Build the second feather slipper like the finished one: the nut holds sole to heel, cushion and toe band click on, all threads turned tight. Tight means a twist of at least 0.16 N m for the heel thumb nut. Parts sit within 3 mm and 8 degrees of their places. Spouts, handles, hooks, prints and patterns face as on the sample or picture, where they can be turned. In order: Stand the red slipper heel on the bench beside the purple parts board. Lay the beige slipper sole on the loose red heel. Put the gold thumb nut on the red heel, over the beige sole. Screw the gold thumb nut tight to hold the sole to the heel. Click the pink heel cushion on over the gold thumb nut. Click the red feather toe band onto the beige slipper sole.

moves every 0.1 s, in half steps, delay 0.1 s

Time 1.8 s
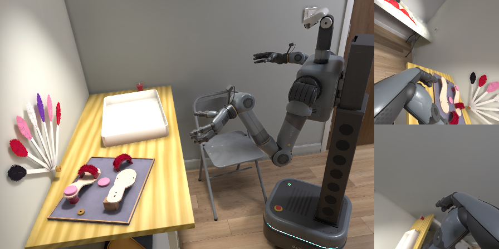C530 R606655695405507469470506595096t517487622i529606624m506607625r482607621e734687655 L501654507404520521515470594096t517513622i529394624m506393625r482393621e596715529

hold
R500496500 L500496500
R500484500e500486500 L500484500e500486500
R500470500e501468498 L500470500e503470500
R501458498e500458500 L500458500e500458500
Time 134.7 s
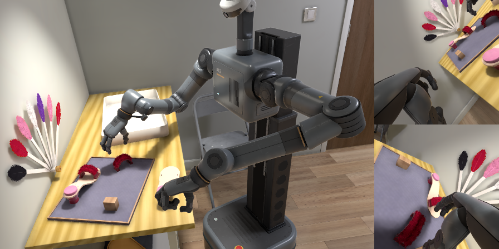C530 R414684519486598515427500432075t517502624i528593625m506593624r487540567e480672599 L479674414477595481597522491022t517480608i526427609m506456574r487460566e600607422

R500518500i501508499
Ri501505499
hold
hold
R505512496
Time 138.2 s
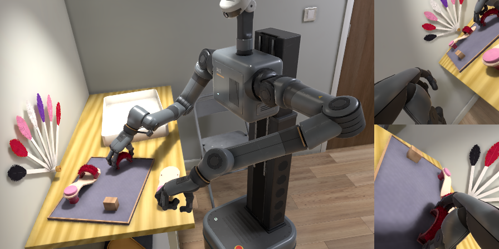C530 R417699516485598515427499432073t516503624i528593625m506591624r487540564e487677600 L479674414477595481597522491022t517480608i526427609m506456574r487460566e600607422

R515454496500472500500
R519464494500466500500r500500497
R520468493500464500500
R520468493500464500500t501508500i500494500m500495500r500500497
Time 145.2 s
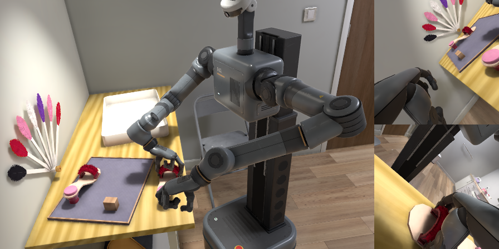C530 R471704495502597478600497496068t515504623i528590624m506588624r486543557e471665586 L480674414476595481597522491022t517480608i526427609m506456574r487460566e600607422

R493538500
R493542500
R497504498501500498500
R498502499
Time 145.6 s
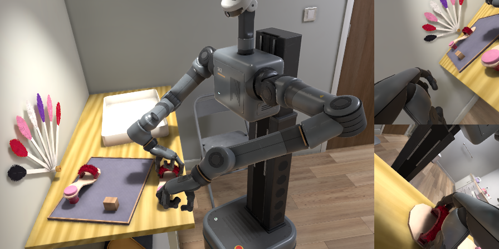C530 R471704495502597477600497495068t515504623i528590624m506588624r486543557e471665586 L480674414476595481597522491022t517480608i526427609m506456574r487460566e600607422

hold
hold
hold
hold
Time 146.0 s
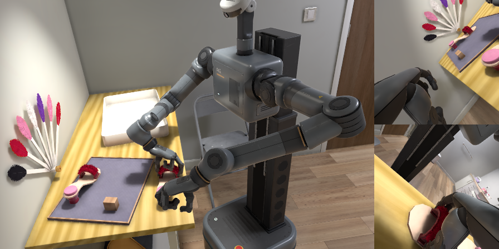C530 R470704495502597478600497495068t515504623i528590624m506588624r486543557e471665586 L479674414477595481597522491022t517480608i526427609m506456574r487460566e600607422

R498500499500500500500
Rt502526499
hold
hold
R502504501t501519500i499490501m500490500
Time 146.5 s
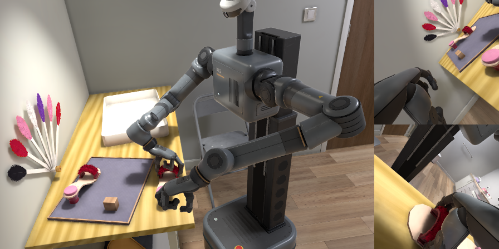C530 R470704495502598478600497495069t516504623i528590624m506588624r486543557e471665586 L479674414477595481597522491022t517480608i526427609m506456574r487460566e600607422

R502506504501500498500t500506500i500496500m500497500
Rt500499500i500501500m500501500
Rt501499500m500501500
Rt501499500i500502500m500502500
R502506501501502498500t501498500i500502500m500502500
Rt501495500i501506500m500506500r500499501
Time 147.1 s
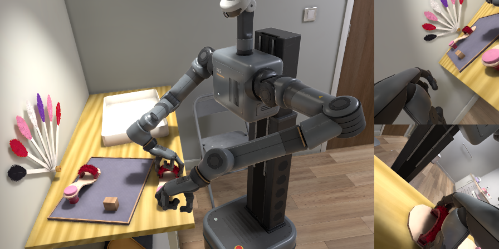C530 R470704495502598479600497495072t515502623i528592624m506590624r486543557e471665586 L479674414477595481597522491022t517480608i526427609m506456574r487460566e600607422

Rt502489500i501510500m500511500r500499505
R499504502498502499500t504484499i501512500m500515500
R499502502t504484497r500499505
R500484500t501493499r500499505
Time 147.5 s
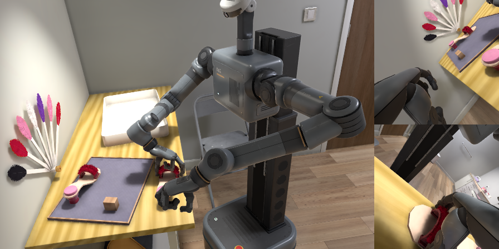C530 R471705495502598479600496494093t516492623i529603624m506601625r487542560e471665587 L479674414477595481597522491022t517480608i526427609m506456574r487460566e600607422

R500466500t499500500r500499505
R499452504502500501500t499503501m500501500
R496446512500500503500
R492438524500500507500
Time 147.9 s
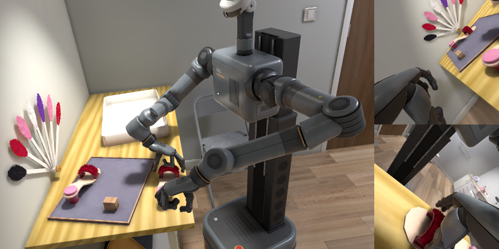C530 R470698495502598479600497493096t517486621i529606624m506607624r487540566e470664587 L479674414477595481597522491022t517480608i526427609m506456574r487460566e600607422

R489432537502498511500
R485432546501498516500e474466541
R484436548501500516500e469454547
R488450539499500512500e479464537
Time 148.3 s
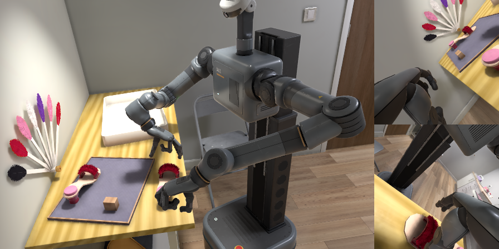C530 R467684503494597478600505494096t517487622i529606624m506607624r487540566e466659593 L479674414477595481597522491022t517480608i526427609m506456574r487460566e600607422

R492470527500498507500
R495486514
R498496503502500501500
hold
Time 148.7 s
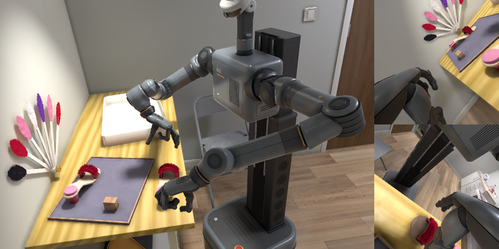C530 R465676509488597478599511494096t517487622i529606624m506607624r487540566e463654599 L479674414477595481597522491022t517480608i526427609m506456574r487460566e600607422

hold
hold
hold
hold
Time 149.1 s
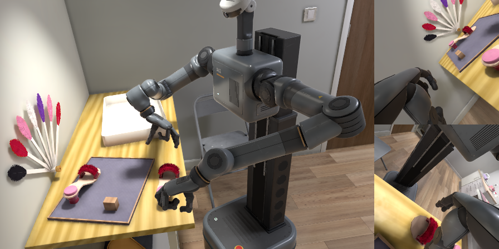C530 R465676509487597478599512494096t517487622i529606624m506607624r487540566e463653599 L479674414477595481597522491022t517480608i526427609m506456574r487460566e600607422

hold
hold
hold
hold
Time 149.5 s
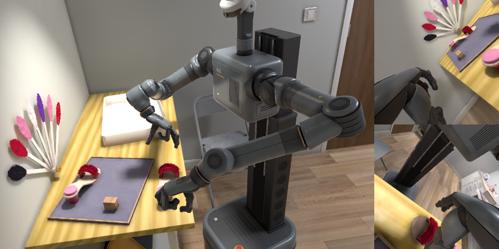C530 R465676509487597478599512494096t517487622i529606624m506607624r487540566e463653599 L479674414477595481597522491022t517480608i526427609m506456574r487460566e600607422

hold
hold
hold
hold
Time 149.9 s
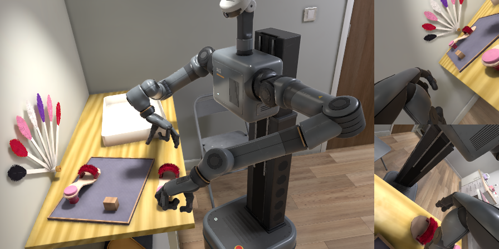C530 R465676509487597478599512494096t517487622i529606624m506607624r487540566e463653599 L479674414477595481597522491022t517480608i526427609m506456574r487460566e600607422

done
